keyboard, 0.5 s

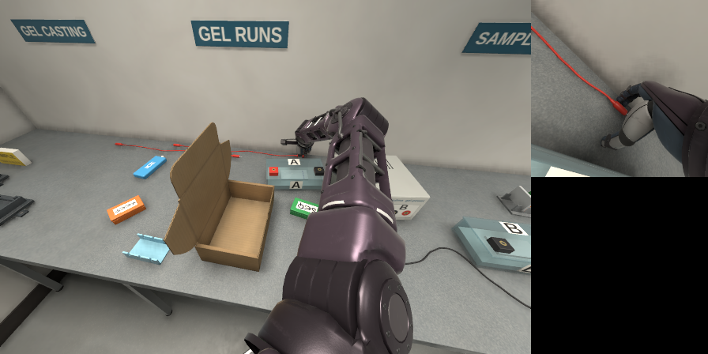R 149 487 668, 5 100 -1, 15 0 99, 65, tips 12 1 104, 20 78 105, 5 78 105, -8 33 56, -18 33 50. Base. Head -55 42. Camera 501, 0 67 75, 100 0 0

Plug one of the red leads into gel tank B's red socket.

> d1 f2 middle 0 0 1
